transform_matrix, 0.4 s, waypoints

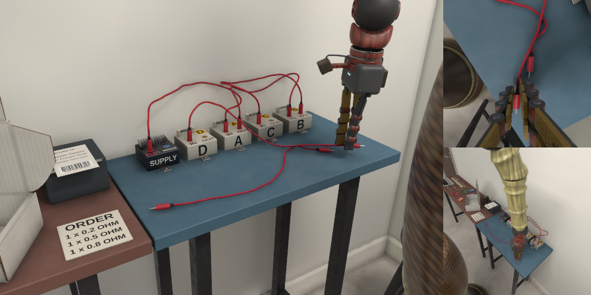R 446 -230 803, 6 2 -100, 79 -62 3, 9. Camera 29 509 1179, 67 -59 -44, -66 -75 -1
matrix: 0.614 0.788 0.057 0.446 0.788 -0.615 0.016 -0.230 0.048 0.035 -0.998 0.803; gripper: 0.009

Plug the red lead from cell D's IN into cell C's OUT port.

matrix: 0.667 0.616 0.418 0.475 0.638 -0.762 0.105 -0.226 0.384 0.197 -0.902 0.858; gripper: 0.000
